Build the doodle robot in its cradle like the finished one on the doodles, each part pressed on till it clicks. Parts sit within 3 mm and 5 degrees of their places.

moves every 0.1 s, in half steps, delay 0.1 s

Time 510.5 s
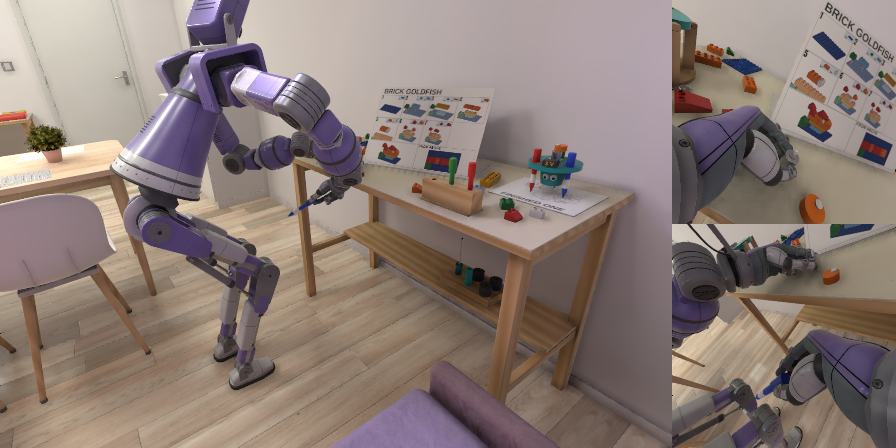C525 R474609532419556519543533584010t515534624i523560625m506559625r490543556e479524455 L514596580578549462460493408020t515474625i524438626m507439624r490457556e399591603

Lt500501500i500498500m500497500
Lt500502500i500497500m500497500
L499496502503504503500t500506500i500491500m500493501r500502504
L496490502509510508500t500504500m500493501r500501505
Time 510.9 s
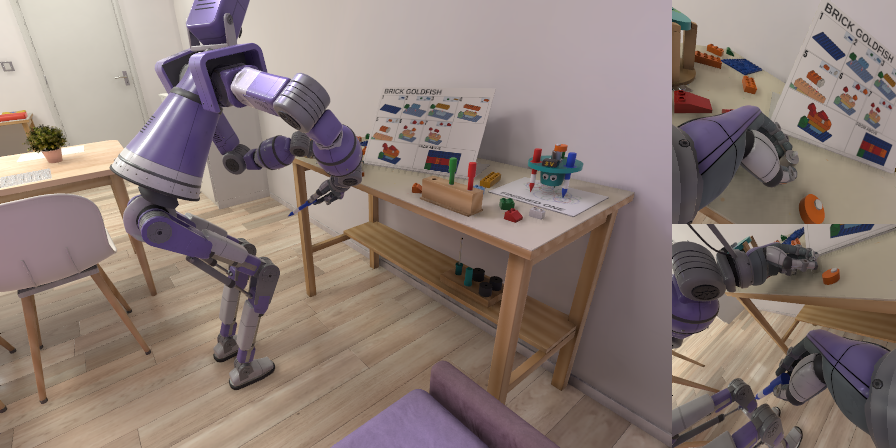C525 R474609532419556519543533584010t515534624i523560625m506559625r490543556e479524455 L514596580578549462460493408024t515475625i524436626m507437624r490457556e399591603

L496484505515514513500t500501500r500501505
L495476503520518517500i500499499m499497500r500501505
L495472503522522518500r500501504
L495470503524524518500r500501503e533474545
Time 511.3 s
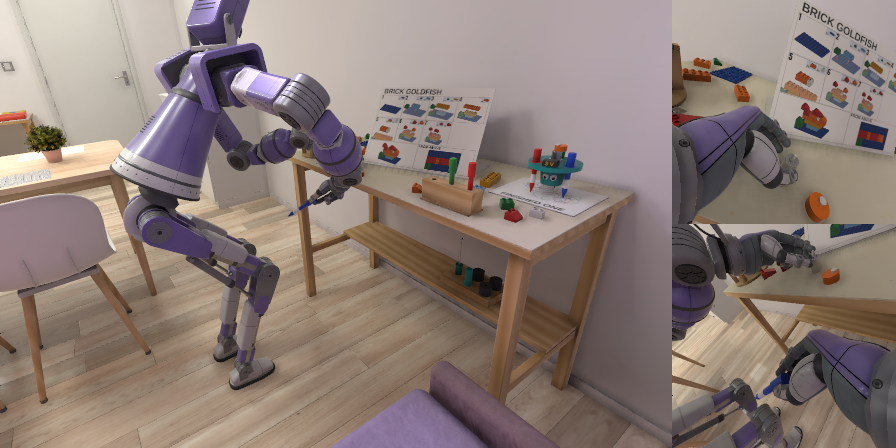C525 R474609532419556519543533584010t515534624i523560625m506559625r490543556e479524455 L512592581568562461450500413034t515478625i524429625m506429625r490459563e402589608

L496470502523522516500r500501502e537472541
L500470500522522518500
L504472498523522519500
L508476496523520519500
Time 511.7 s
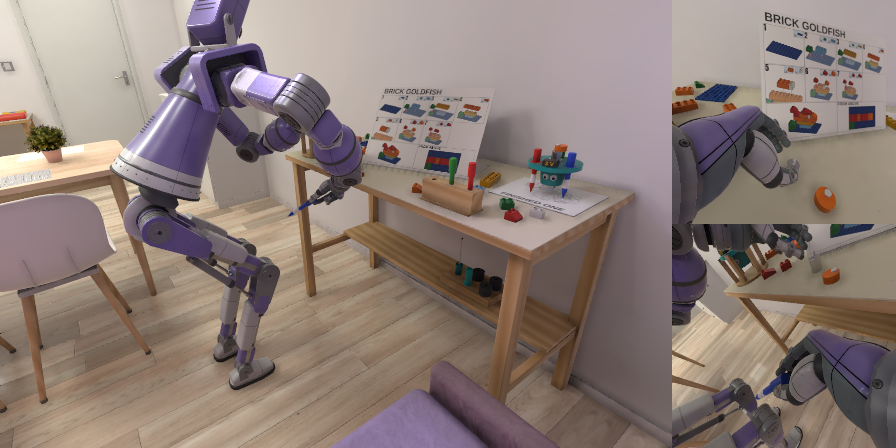C525 R474609532419556519543533584010t515534624i523560625m506559625r490543556e479524455 L511586581552576462436506424034t515478625i524429625m506429625r490460566e410583617

L509480495522520518500
L511480493522522518500
L511484493523522519500
L511486493522522518500e544456510
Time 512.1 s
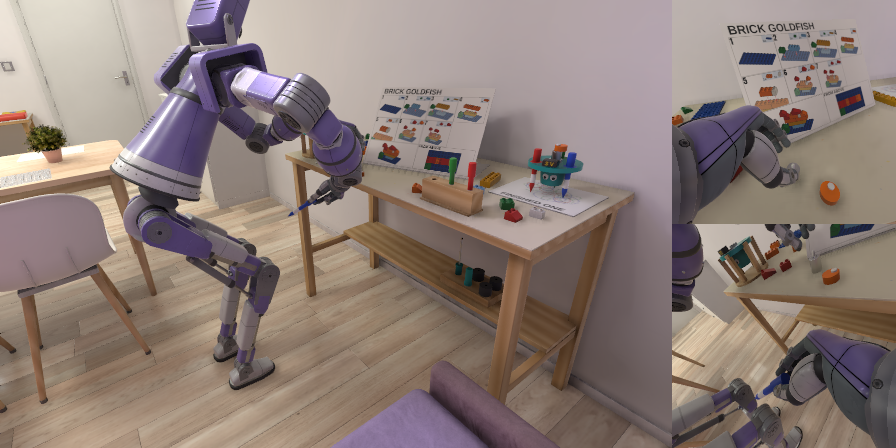C525 R474609532419556519543533584010t515534624i523560625m506559625r490543556e479524455 L513582580536588469424509436034t515478625i524429625m506429625r490460566e419575620

L511488493522522518500e543448517
L509490495524522518500e545442521
L508492494523520516500e542438519
L508492494522520518500e540436515
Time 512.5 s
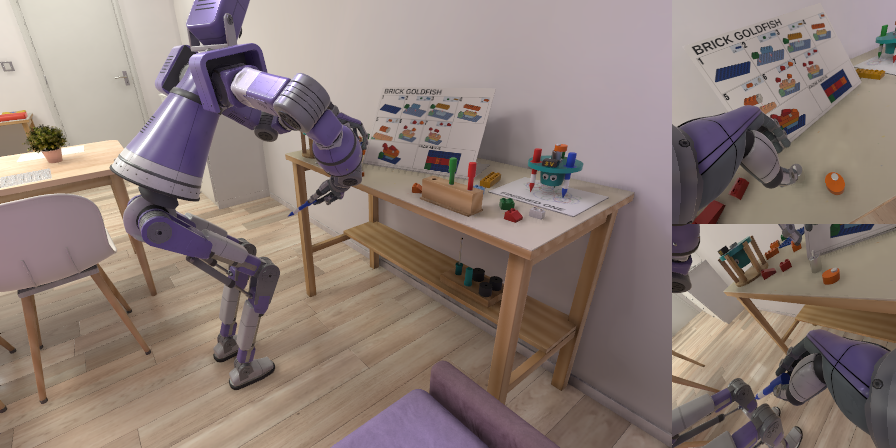C525 R474609532419556519543533584010t515534624i523560625m506559625r490543556e479524455 L514581579519596481413508451034t515478625i524429625m506429625r490460566e429565623

L508492494522522518500e536436509
L507494495522522518500e535440505
L505494497519518515500e529444503
L504498495514514511500e522452502
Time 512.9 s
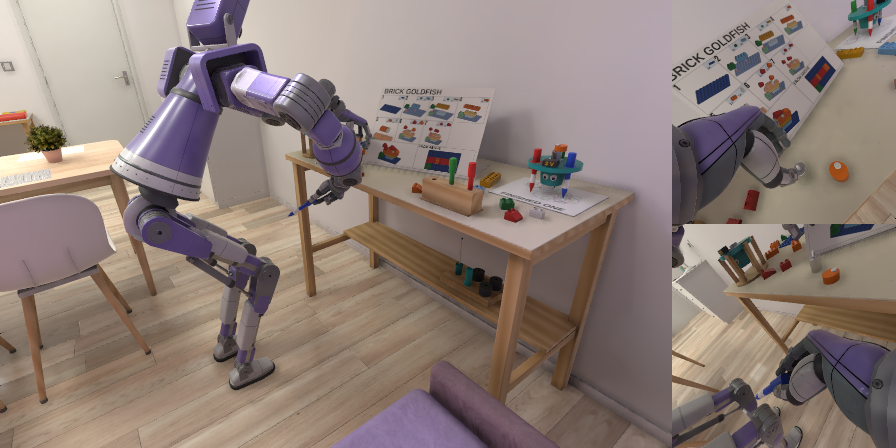C525 R474609532419556519543533584010t515534624i523560625m506559625r490543556e479524455 L515579579504600496406502466034t515478625i524429625m506429625r490460566e437551625

L503498497508508506500
hold
Rt502515495m500493497
hold
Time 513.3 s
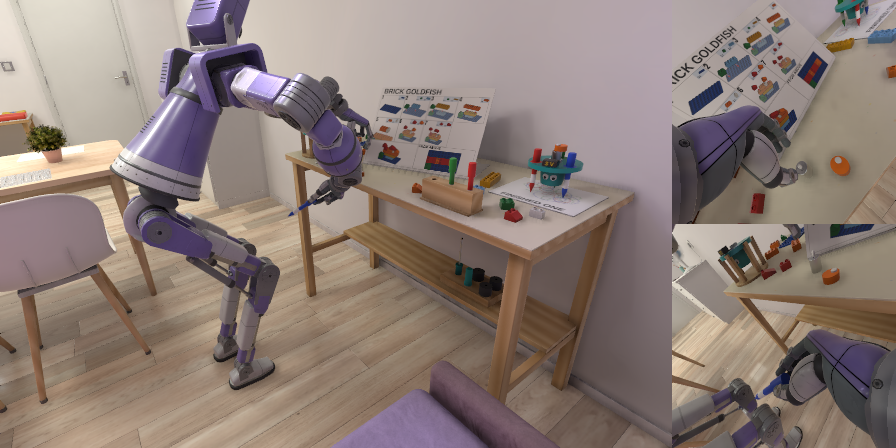C525 R474609532419556519543533584010t515534624i523560625m506559625r490543556e479524455 L515579579500600501404500471034t515478625i524429625m506429625r490460566e440545625

L500504500
L500522500e498498506
L499544502e497496510
L500554503e497496510
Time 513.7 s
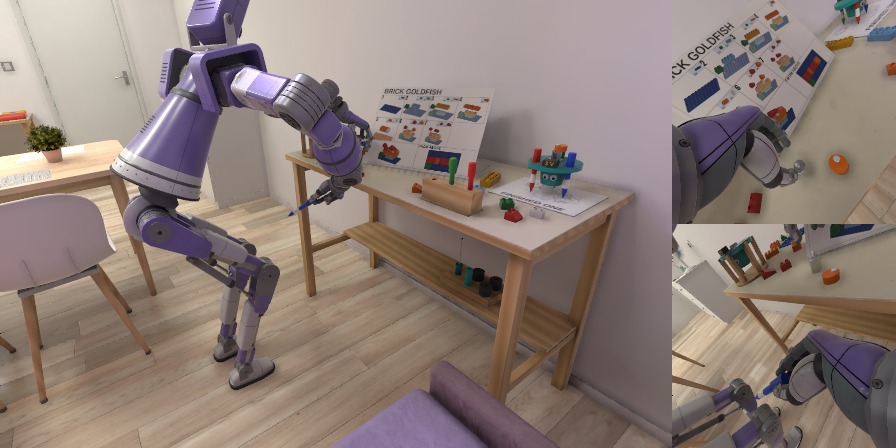C525 R474609532419556519543533584010t515534624i523560625m506559625r490543556e479524455 L515582579500600501404500471034t515478625i524429625m506429625r490460566e440545625

L502554501e498500506
L500542500e497506500
L500532500e496510499
L500518500
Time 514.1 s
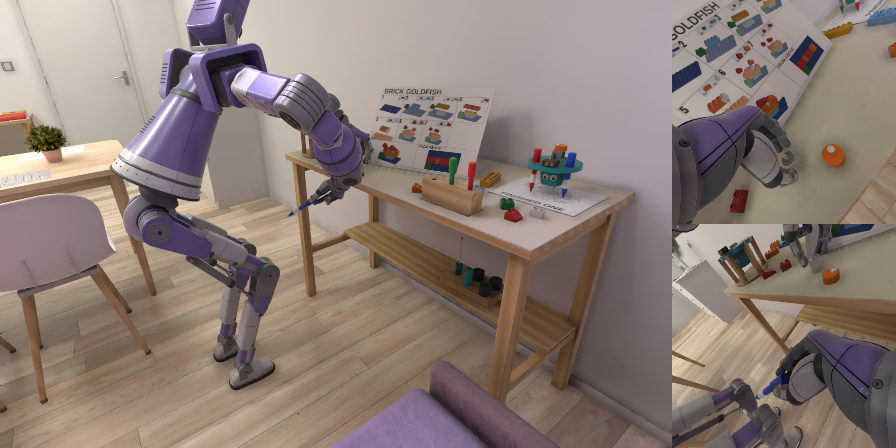C525 R475609532419556519543533584010t515534624i523560625m506559625r490543556e479524455 L515593579500600501404500471034t515478625i524429625m506429625r490460566e439545627

hold
hold
L500502500t500497500i500502500m500502500
Lt500494500i500504500m500505500
L500502500
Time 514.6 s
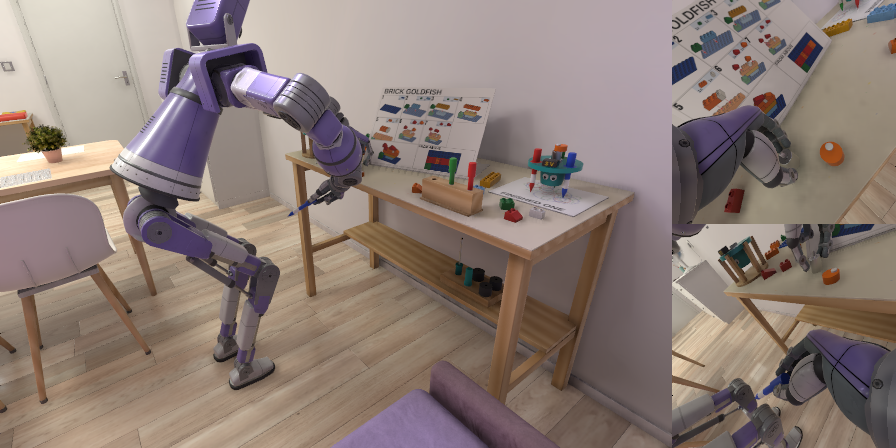C525 R474609532419556519543533584010t515534624i523560625m506559625r490543556e479524455 L515594579500600500404500471031t515476625i524430625m506430625r490460566e439546626

Lt500495500i500504500m500505500
Lt500495500i500504500m500505500
Li500504500m500505500
Lt500498500i500504500m500505500
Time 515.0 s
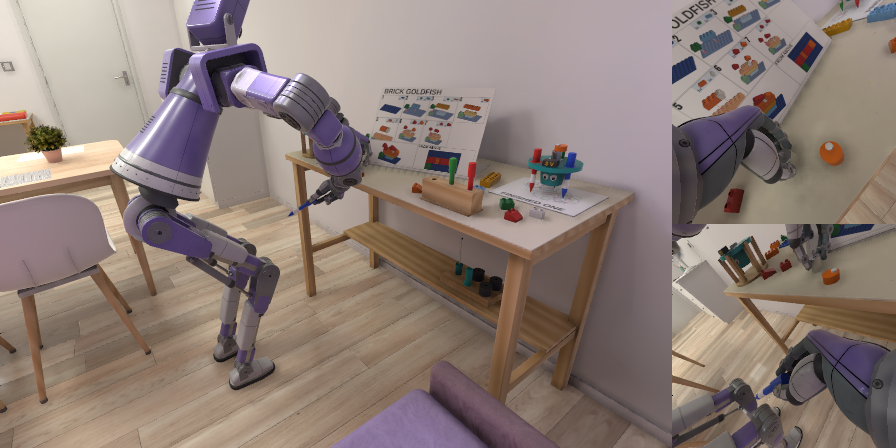C525 R474609532419556519543533584010t515534624i523560625m506559625r490543556e479524455 L515594579500600500404500471020t515470625i524435625m506436625r490460566e439546626

Lt500496499i500501500m500501500
Lt501487496i499504499m500504498r500499498
Lt502480493i499507497m500507496r500500497
L500496500t502480493i499509497m500509496r500500497
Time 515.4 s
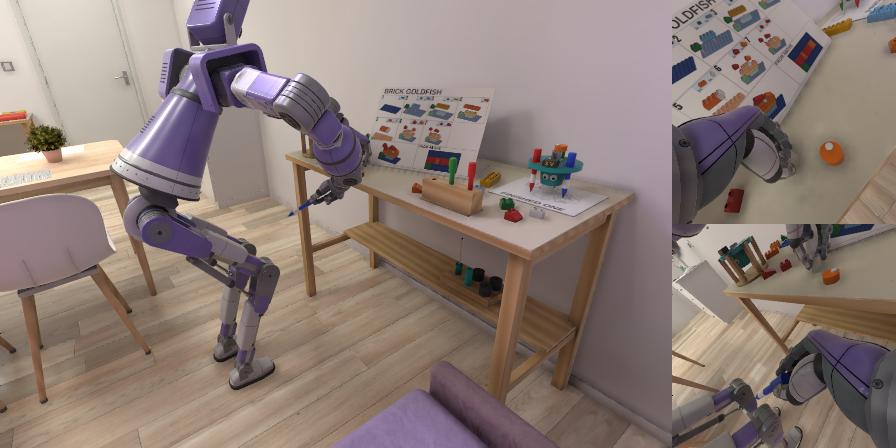C525 R474609532419556519543533584010t515534624i523560625m506559625r490543556e479524455 L515594579500600500404500471017t515468624i524436625m506437626r490460565e439546626

L500476500i498510497m500510496r500500497
L499450502r500500497e510462510
L496424507r500500497e511438522
L492408516500502500500m499510496r500499497e506436528
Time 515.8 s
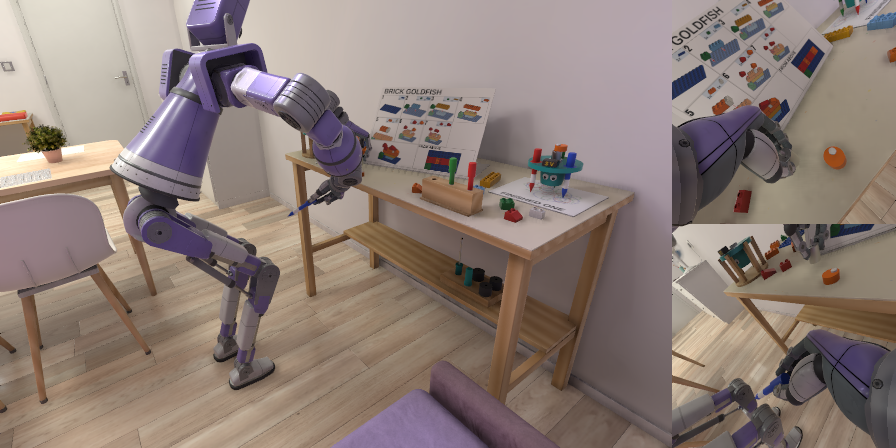C525 R475609532419556519543533584010t515534624i523560625m506559625r490543556e479524455 L515587579500600501404500471016t516468624i523436625m507437625r490460561e439542627

L482410532500506500500e490450541
L472414550500508500500r500499498e474458556
L462434568499512502500e458470569
L456450578499518502500t501481494r500499498e445482576
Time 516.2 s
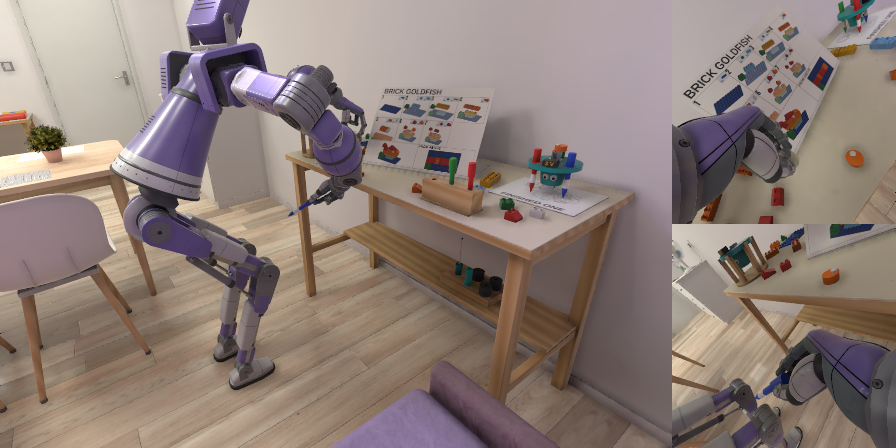C525 R475609532419556519543533584010t515534624i523560625m506559625r490543556e479524455 L510568587501600500403501475016t516468624i523436625m506438625r490459558e438531636

L453462586500522500500e435496576
L452472587502526501500
L451480591502528501500
Rt500515495 L449486593500528500500
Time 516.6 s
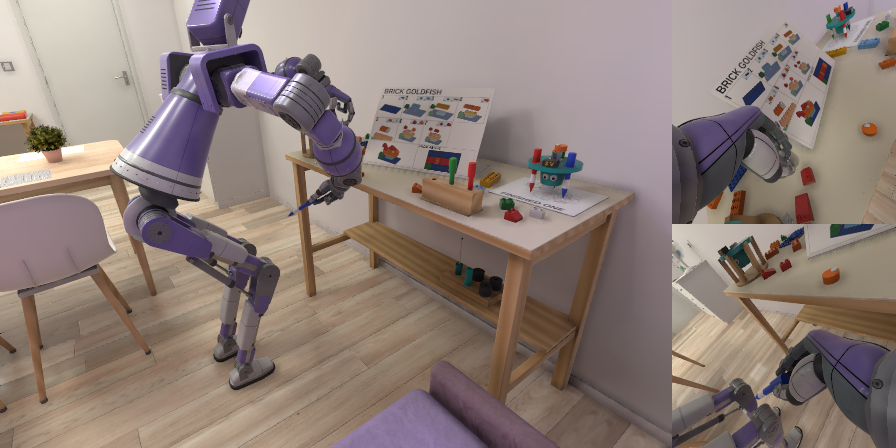C525 R474609532419556519543533584010t515534624i523560625m506559625r490543556e479524455 L501561603500600501401500490016t515468624i523436625m506438625r490458556e424529653

L449488590499528502500
L449486593500528503500
L452488590502526501500e418490536
L452490590500524500500e422490529
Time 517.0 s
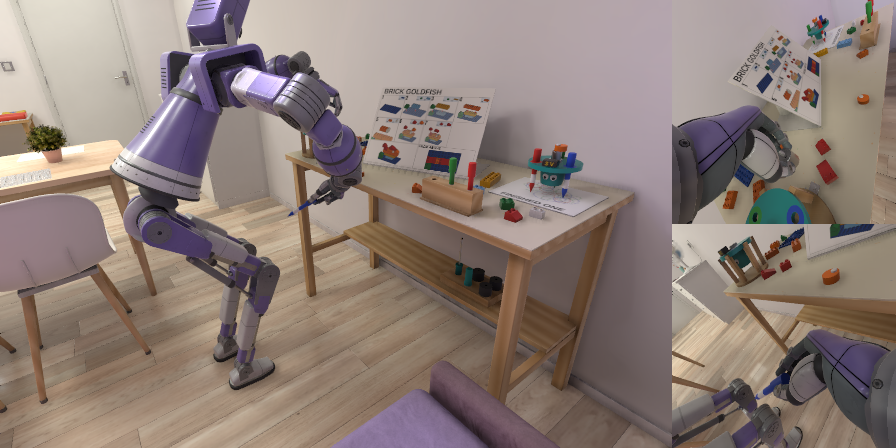C525 R474609532419556519543533584010t515534624i523560625m506560625r490543556e479524455 L489558626500600501401500513016t515468624i523436625m506438625r490458556e404529665

L451494591500522500500e424494523
L454500584500518500500
L463510563502512501500
L474516544502508501500
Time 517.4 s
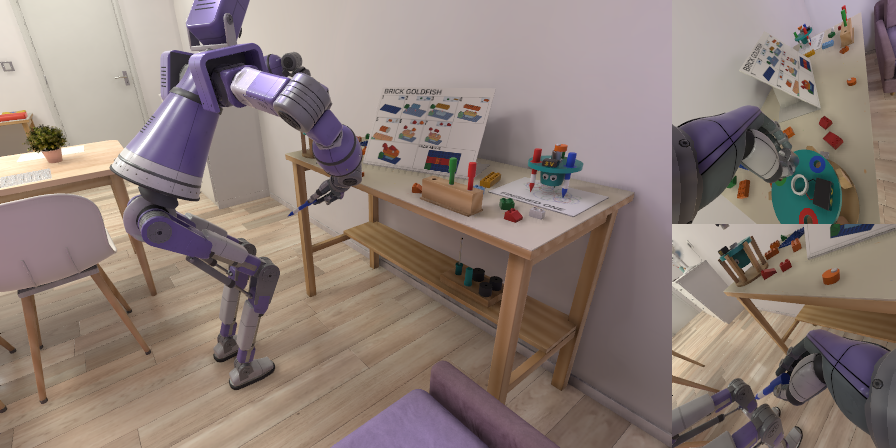C525 R474609532419556519543533584010t515534624i523560625m506560625r490543556e479524455 L480557642501600501404501527016t515468624i523436625m506438625r490458556e388528670

L488512521
hold
hold
hold
hold
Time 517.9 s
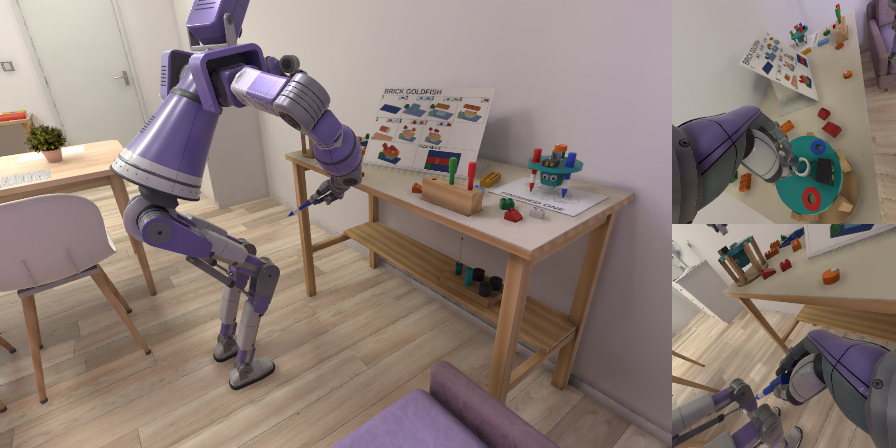C525 R474609532419556519543533584010t515534624i523560625m506560625r490543556e479524455 L476559648500600501405500530016t515468624i523436625m506438625r490458556e383529670

L500514500492500491500
L499526502488502480500
L495530503489502478500
L493524502492500481500
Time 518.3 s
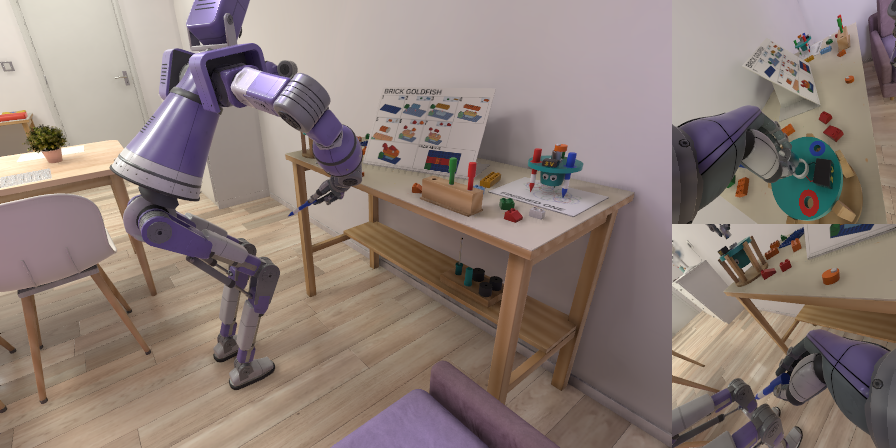C525 R474609532419556519543533584010t515534624i523560625m506560625r490543556e479524455 L476563648509599496405510531016t515468624i523436625m506438625r490458556e379531670

L496520502495500488500
L499514502
L496508502t500482494r500499500
L493506502502500501500
